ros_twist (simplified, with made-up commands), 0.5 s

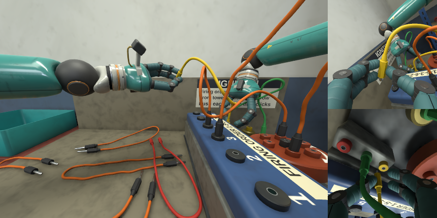R 541 -273 944, -23 36 -90, -84 -54 0, 17, tips 0 -18 145, 12 17 147, -12 17 147. L 535 -68 1089, 38 -92 3, -74 -33 -58, 8, tips 0 13 145, 12 -11 147, -12 -14 147. Base. Head -4 13. Camera 201 -7 1072, 97 -7 -23, -7 -100 0

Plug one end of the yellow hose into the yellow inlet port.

right_twist: {linear: {x: 0.000, y: 0.000, z: 0.000}, angular: {x: 0.00, y: 0.00, z: 0.00}}
right_gripper: {position: 0.021}
right_thumb: {thumb_x: 0.000, thumb_y: -0.006, thumb_z: 0.000}
right_index: {index_x: 0.000, index_y: 0.007, index_z: 0.000}
right_middle: {middle_x: 0.000, middle_y: 0.005, middle_z: 0.000}
left_twist: {linear: {x: -0.001, y: 0.000, z: 0.003}, angular: {x: 0.00, y: 0.00, z: 0.00}}
left_gripper: {position: 0.000}
left_thumb: {thumb_x: 0.000, thumb_y: 0.000, thumb_z: 0.000}
left_index: {index_x: 0.000, index_y: 0.000, index_z: 0.000}
left_middle: {middle_x: 0.000, middle_y: 0.002, middle_z: -0.003}
cmd_vel: {linear: {x: 0.000, y: 0.000}, angular: {z: 0.000}}
head: {pan: 0.00, tilt: 0.00}
